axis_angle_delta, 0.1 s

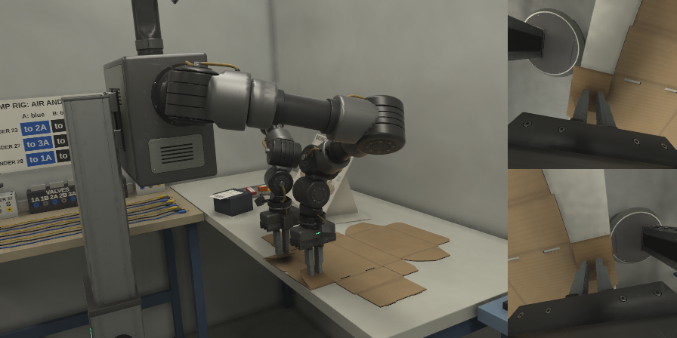R 375 -164 30, 0 0 -100, -100 -7 0, 14. L 365 -1 31, -1 1 -100, 100 7 -1, 14. Base. Camera -185 -1114 540, 39 90 -21, 91 -41 -7

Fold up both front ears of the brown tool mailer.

right position: 0.1 0.3 0.1; rotation: 0.86 -0.51 0.10 0.2
left position: 0.1 -0.3 0.1; rotation: -0.90 -0.36 -0.24 0.2
base: 0.0 0.0 0.0
